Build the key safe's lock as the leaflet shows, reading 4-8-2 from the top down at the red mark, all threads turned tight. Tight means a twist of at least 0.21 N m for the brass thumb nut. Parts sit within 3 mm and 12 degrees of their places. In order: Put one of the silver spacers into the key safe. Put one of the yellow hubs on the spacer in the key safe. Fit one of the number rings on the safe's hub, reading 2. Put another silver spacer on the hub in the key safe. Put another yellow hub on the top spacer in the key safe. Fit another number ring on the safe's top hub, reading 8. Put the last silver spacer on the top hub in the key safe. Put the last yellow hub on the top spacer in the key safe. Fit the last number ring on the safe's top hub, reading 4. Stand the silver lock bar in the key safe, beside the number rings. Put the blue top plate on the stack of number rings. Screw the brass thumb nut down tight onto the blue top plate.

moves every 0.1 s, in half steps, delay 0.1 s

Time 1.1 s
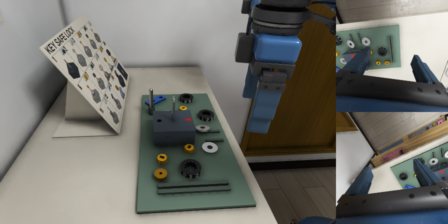C533 R567552426500600500479500402094e638517398 L538552329500600500479500402094e609512298

hold
B501499501
B504496503
R500500500 B509491506
B513487509
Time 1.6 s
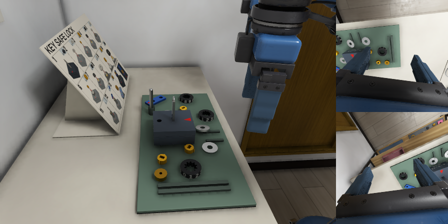C533 R564551427500600500480500402094e636517400 L536552329500600500480500402094e608512299

B517483512
B520479515
B524476517
B526474519
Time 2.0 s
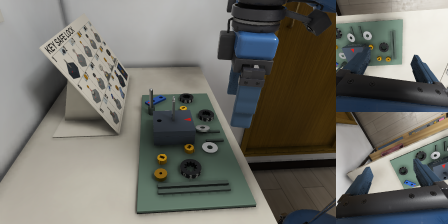C533 R553552432500600500484500401094e626517408 L530552333500600500484500401094e602512306

B529472521
B530471522
B532469523
B532468523
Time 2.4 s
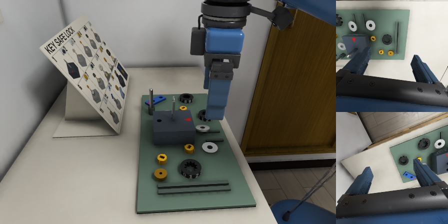C533 R535552438500600500491500400094e610517419 L519552338500600500491500400094e593512316

B533468524
B532468523
B531469523
L502498498 B530471522
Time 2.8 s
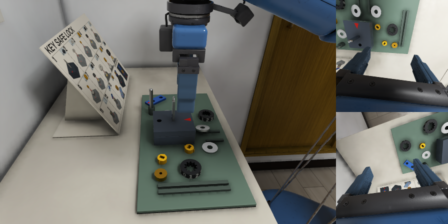C533 R516552444500600500498500400094e592517430 L507552343500600500499500400094e583512326

B528473520
B525475518
B522477517
B519481514
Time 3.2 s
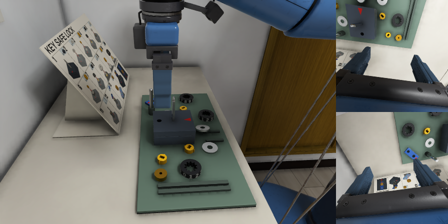C533 R500552447500600500504500400094e576517438 L497552346500600500504500400094e574512333

B516485511
B512489508
B507492505
B503496503
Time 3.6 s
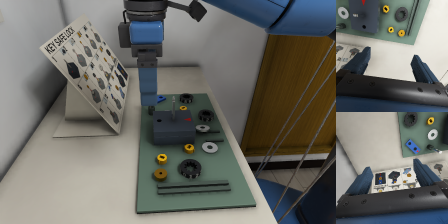C533 R492552449500600500507500400094e569517441 L492552347500600500507500400094e569512337

hold
hold
hold
hold
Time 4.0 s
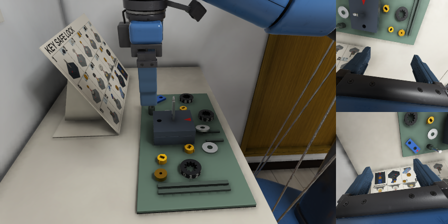C533 R493551448500600500507500400094e569517441 L493552347500600500507500400094e569512337

hold
R500512490500498500460
R506524474500494500460
R512544450500488500460
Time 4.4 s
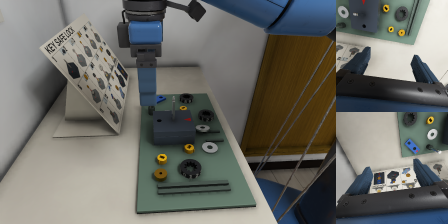C533 R493554445500600500509500400094e570517440 L492552347500600500507500400094e569512337

R516564430500482500500
R518582412500478500472
R518594400500476500500
R518598396500474500500
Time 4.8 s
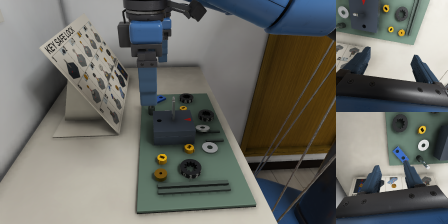C533 R497575424501600501528500404052e576520434 L492552347500600500507500400094e569512337

R520598398498474500500
R518588408498478502500
R514572422498482502500
R510550444498486502500
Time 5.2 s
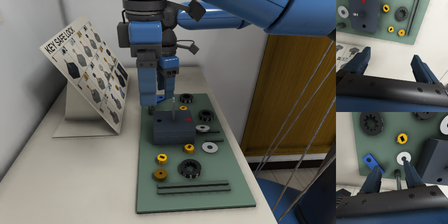C533 R500592406500600500542500409052e576520428 L492552347500600500507500400094e569512337

R506530466500492500500
R502512484500496500500
R500502496
hold
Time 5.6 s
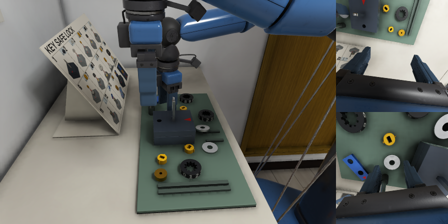C533 R501596402500600500545500411052e575519426 L492552347500600500507500400094e569512337

hold
hold
hold
R500508500
R502520502
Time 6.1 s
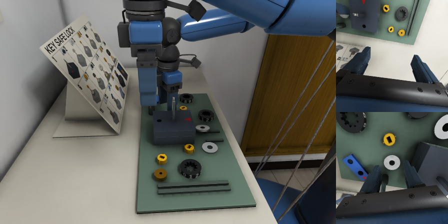C533 R501596402500600500545500411052e575519426 L492552347500600500507500400094e569512337

R502526502
R500528500
R500522500
R500512500
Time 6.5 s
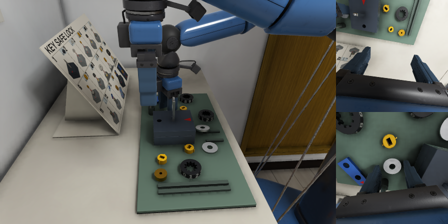C533 R501602402500600500545500411052e573518425 L492552347500600500507500400094e569512337

hold
hold
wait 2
R500500500500500500476
hold
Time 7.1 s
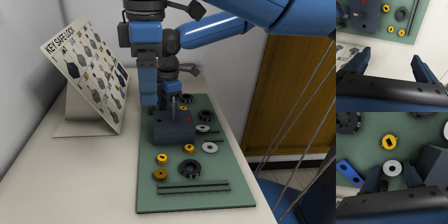C533 R501603402500600500545500411052e573518425 L492552347500600500507500400094e569512337

hold
hold
hold
hold
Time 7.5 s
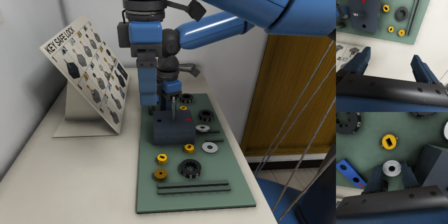C533 R501603402500600500545500411040e573518425 L492552347500600500507500400094e569512337

R502496500 L500502500500500500460
R502486500 L502512498500496500460
R500470500 L506526494500490500460
R500442500 L512552486500480500460
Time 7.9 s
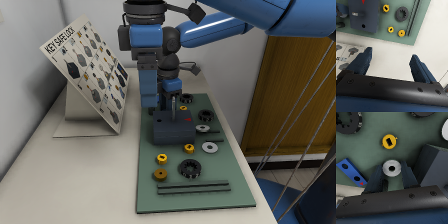C533 R501600402500600500545500411040e574519426 L493555346500600500511500401073e570513336

R502416500 L516576480500472500461
R502398492 L520594478500466500500
R504390480 L520602476500464502500
R506402454 L518598476500466502500
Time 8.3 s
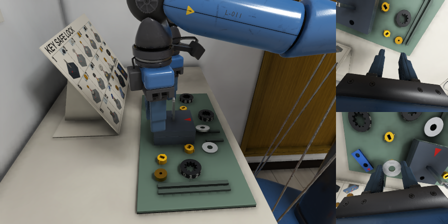C533 R502578400500600500545500411040e578520426 L496575342500600500535500406034e576516334

R510422428 L516586478500470500500
R512452414 L510560486500478500500
R512480412 L508536492500488500500
R510504432 L504516496500494502500
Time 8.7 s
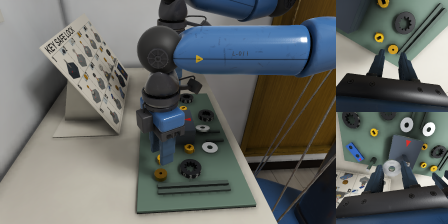C533 R504567382500600501545500411040e575517419 L499589338501600500551500414034e577517333

R508516460
R504512484
hold
R500500500
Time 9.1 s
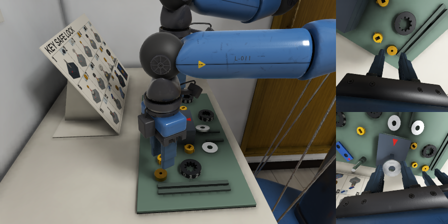C533 R505569377500600500545500411040e574517416 L499590338500600500552500414034e578517333

hold
hold
hold
hold
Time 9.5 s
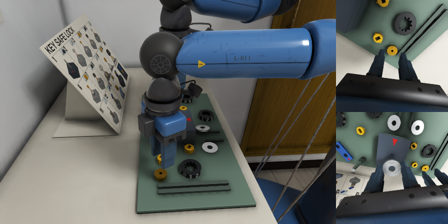C533 R505569377500600500545500411040e574517416 L499590338500600500551500414034e578517333

L502498500
hold
hold
L500500498
hold
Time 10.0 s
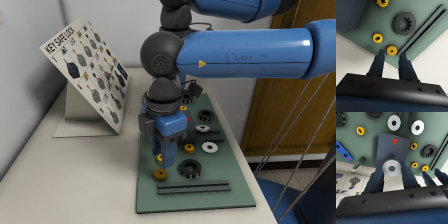C533 R505569377500600500545500411040e574517416 L499590338500600500551500414034e578517333

R500508500
R500524502
R502534502
R502538502
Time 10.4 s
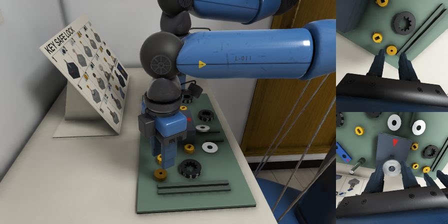C533 R505575377500600500545500411040e575517416 L499590338500600500551500414034e578517333

R502544500
R500558500
R500560500
R500552500
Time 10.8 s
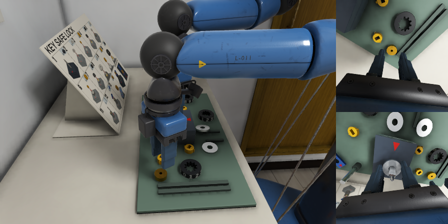C533 R505586377501600500545500411040e574516416 L499590338500600500551500414034e578517333

R500534500
R502514500
hold
hold
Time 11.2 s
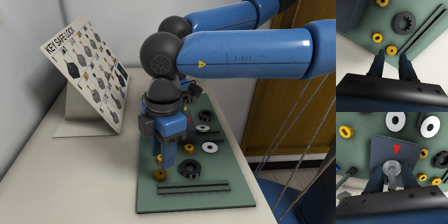C533 R505591377500600500545500411040e573516416 L499590338500600500551500414034e578517333

R500500500
hold
hold
R500500500500500500510
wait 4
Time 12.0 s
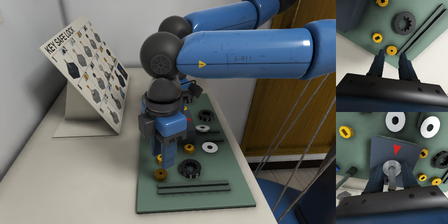C533 R505591377500600500545500411044e573516416 L499590338500600500551500414034e578517333

hold
R500492502
R502480502500502500500
R514478510500508500510
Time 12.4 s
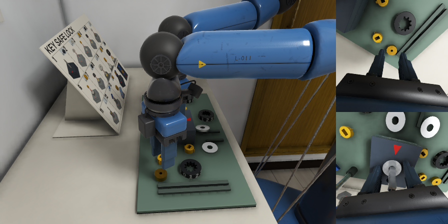C533 R505590377500600500545500411050e574516416 L499590338500600500551500414034e578517333

R530484522500520500500
R552494542500534500500 L500502506
R574498560500550500500 L500506518
R586510570500558500500 L500514534
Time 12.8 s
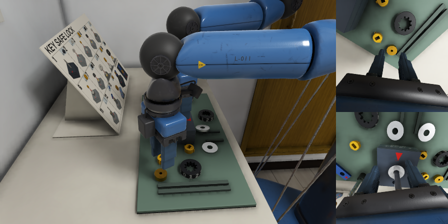C533 R514587384500600500526500404060e587523424 L499590339500600500551500414034e578517333

R588530570500556500500 L498522550
R572540556500546500500 L496524550
R546540536500532500500 L496518536
R524530520500518500500 L498512520
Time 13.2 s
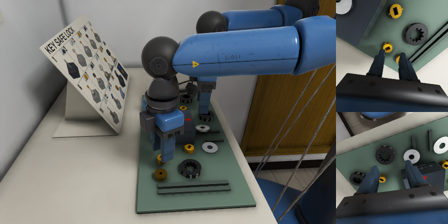C533 R532594398500600499486499401060e603527433 L499595349500600500551500414034e575515337

hold
R502502500 L500500500
hold
hold
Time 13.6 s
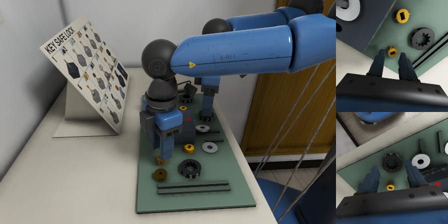C533 R533596399500600500483500401060e604527434 L498596350500600500551500414034e575515338

hold
L500508500500502498500
L500520498
L500526496
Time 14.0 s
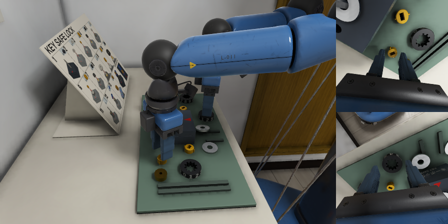C533 R533596399500600500483500401060e604527434 L498598350501600500551500414034e573514338

L500528498
L500520500
L500510500
L502504500
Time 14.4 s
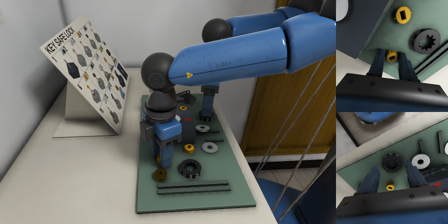C533 R533596399500600500483500401060e604527434 L498603350501600500551500414034e571513338

hold
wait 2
L500500500500500500476
hold
hold
